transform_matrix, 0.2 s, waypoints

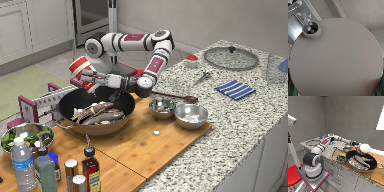R 614 -380 243, -78 -60 18, 59 -61 53, 81. Camera 1673 -1288 955, -55 67 -50, 77 64 2
matrix: 0.207 0.590 -0.781 0.614 -0.515 -0.613 -0.599 -0.380 -0.832 0.526 0.177 0.243; gripper: 0.081

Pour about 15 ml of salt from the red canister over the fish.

matrix: 0.205 0.588 -0.783 0.578 -0.516 -0.614 -0.597 -0.387 -0.831 0.527 0.177 0.275; gripper: 0.071
